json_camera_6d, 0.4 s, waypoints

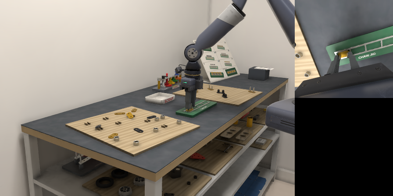R 181 29 1251, -3 96 27, 59 -20 78, 31. Base. Camera 381, 1 -97 -25
{"arm": {"position": [0.181, 0.029, 1.251], "rotation": [-0.807, -0.183, 0.561, 0.589, -0.204, 0.782], "gripper": 0.031}, "base": [0.000, 0.000, 0.000]}

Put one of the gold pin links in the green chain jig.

{"arm": {"position": [0.186, 0.024, 1.247], "rotation": [-0.781, -0.387, 0.490, 0.590, -0.202, 0.782], "gripper": 0.000}, "base": [0.000, 0.000, 0.001]}
